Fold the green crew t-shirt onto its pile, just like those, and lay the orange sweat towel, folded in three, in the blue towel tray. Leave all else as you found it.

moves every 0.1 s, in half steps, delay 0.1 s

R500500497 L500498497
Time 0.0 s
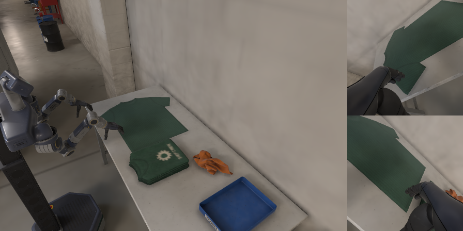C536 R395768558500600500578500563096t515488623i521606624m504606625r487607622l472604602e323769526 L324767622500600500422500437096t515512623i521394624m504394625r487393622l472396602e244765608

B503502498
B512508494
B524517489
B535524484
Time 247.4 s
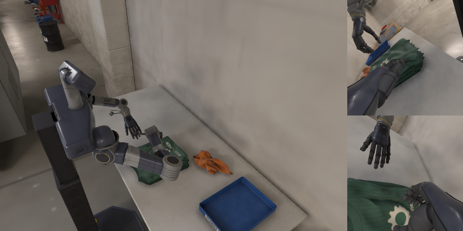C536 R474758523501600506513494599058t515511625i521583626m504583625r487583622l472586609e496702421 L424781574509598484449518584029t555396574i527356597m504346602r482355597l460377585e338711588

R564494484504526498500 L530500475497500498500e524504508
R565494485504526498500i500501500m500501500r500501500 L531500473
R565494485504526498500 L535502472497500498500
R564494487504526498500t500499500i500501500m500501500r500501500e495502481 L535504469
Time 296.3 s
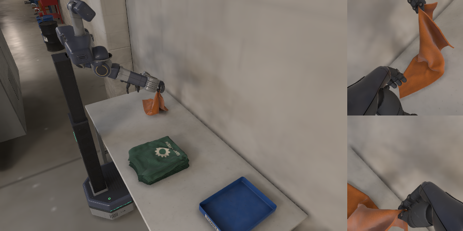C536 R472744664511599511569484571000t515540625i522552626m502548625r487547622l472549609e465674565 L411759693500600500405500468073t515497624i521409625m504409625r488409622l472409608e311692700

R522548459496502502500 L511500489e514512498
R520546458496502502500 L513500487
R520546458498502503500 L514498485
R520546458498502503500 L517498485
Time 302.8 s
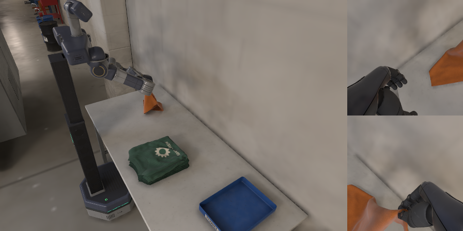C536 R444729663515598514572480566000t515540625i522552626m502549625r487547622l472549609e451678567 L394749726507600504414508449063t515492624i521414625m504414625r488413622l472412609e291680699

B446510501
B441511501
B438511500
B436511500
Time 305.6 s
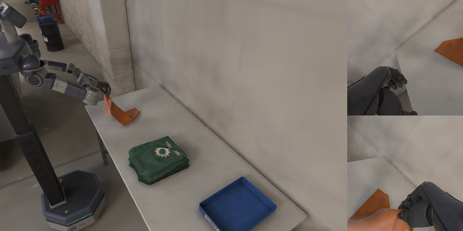C536 R371729637515598514571479567000t515540625i522552626m502549625r487547622l472549609e380678541 L321749700507600504415508449063t515492624i521414625m504414625r488413622l472412609e219681673

hold
hold
hold
hold
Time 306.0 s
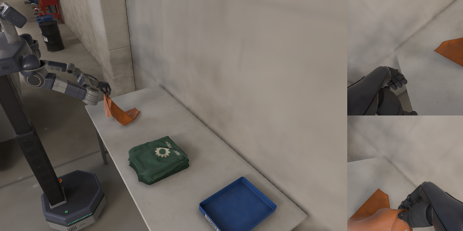C536 R371729637515598514571479567000t515540625i522552626m502549625r487547622l472549609e380678541 L321749700507600504415508449063t515492624i521414625m504414625r488413622l472412609e219681673

hold
hold
hold
hold
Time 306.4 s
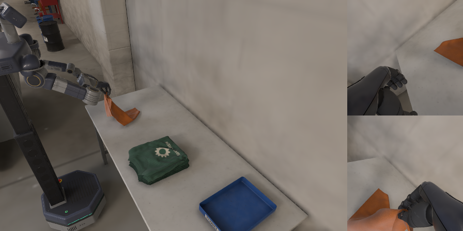C536 R371729637515598514571479567000t515540625i522552626m502549625r487547622l472549609e380678541 L321749700507600504415508449063t515492624i521414625m504414625r488413622l472412609e219681673

hold
hold
hold
hold
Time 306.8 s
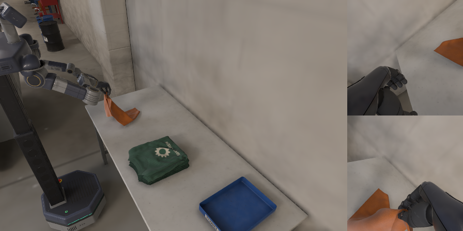C536 R371729637515598514571479567000t515540625i522552626m502549625r487547622l472549609e380678541 L321749700507600504415508449063t515492624i521414625m504414625r488413622l472412609e219681673

R501498496500506500500 L499496494
R502498494500512503500 L503492490500502500500
R503498492500518503500 L504490485499504502500
R507498491500524503500 L505488484500504503500
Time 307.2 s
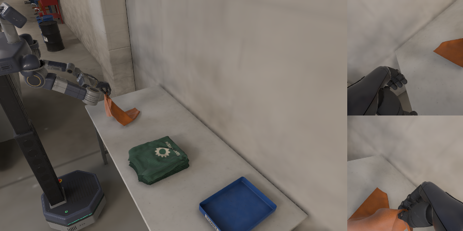C536 R372729636515598513577480561000t515540625i522552626m502549625r487547622l472549609e379679542 L321748698507600504414508450063t515492624i521414625m504414625r488413622l472412609e219680673

R507498491499528504500 L506488482500504503500
R507498491499530504500 L508486481499506502500
R509498489499530504500e492506524 L508484481499506502500
R509498489499530504500e492504524 L508486481499506502500
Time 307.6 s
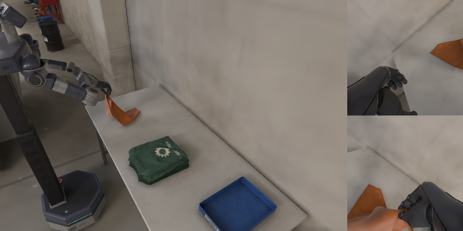C536 R373729634514599509589484542000t515540625i522552626m502549625r487547622l472549609e376682547 L323745695505600503412506453063t515492624i521414625m504414625r488413622l472412609e220679675

R509496489499530504500e492506524 L509486479499506502500
R507498491499530504500e489508524 L509484479
R510498490499530504500e489506524 L506484479500504503500
R509496489499530504500e490504523 L506486479500506503500
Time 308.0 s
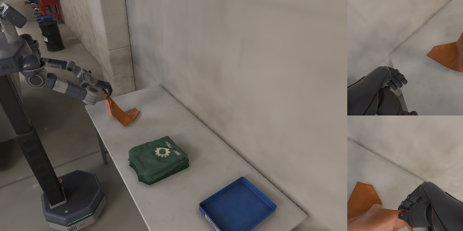C536 R376728633512599505597487521000t515540625i522552626m502549625r487547622l472549609e374683552 L325742691504600502410505456063t515492624i521414625m504414625r488413622l472412609e221678677

R509498489500530503500e490504523 L508488481499506502500
R509498489500530503500 L508486481499506502500
R509498489499530504500 L508484481499506502500
R507498491499530504500 L509484479499506502500
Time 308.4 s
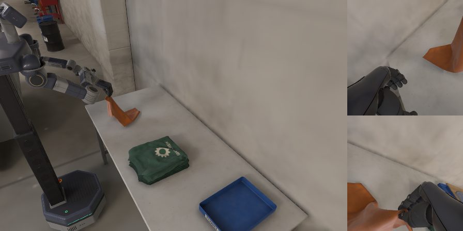C536 R378728631510599502599490498000t514540625i522552626m502549625r487547622l472549609e372684556 L327739687503600501408503461063t515492624i521414625m504414625r488413622l472412609e223676679

R510498490499530504500 L508486481
R510498490499530504500 L506486479500504503500
R509496489499530504500 L507486478500506503500
R509496489499530504500 L508486481499506502500
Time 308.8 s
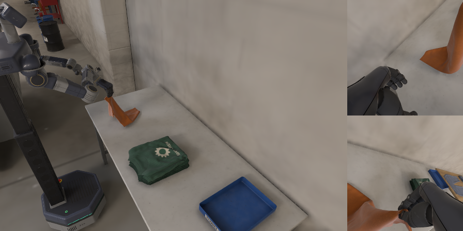C536 R380728629507600500597494475000t514540625i522552626m502549625r487547622l472549609e369685560 L329736683501600501407501464063t515492624i521414625m504414625r488413622l472412609e225675681

R509498489500528503500e496494518 L506486482499506502500
R507498491500524503500 L506488482
R506498492500520503500 L504490485500502500500
R503498492500516503500 L503492490499502502500
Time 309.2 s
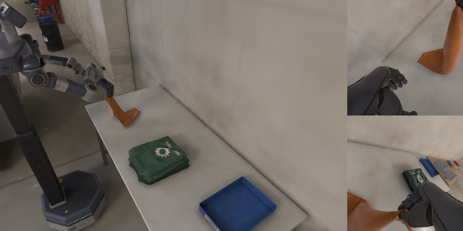C536 R382728628504600498590496456000t514540625i522552626m502549626r487547622l472549609e368684563 L330734680500600500406500467063t515492624i521414625m504414625r488413622l472412609e227674683

R501498496
L499498494
hold
hold
hold
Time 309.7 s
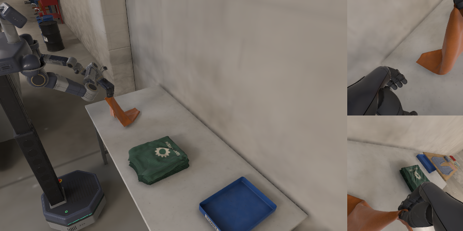C536 R382728628503600498589497455000t514540625i522552626m502549626r487547622l472549609e368684564 L330734680500600500405499467063t515492624i521414625m504414625r488413622l472412609e228674683

hold
hold
hold
hold
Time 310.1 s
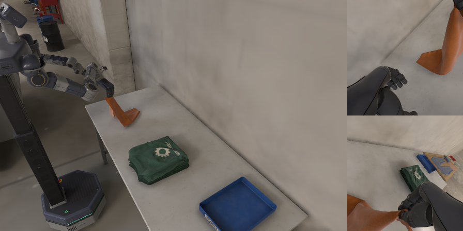C536 R382728628503600498589496455000t514540625i522552626m502549626r487547622l472549609e368684564 L330734680500600500405499467063t515492624i521414625m504414625r488413622l472412609e228674683

L500498497
hold
R499496494500496500500 L500496497
R498492493501490498500 L501492496501498498500
R495488493501484496500 L501486493
R493486492501478496500 L501484493501496498500
R493484489501474496500 L501482493501494498500
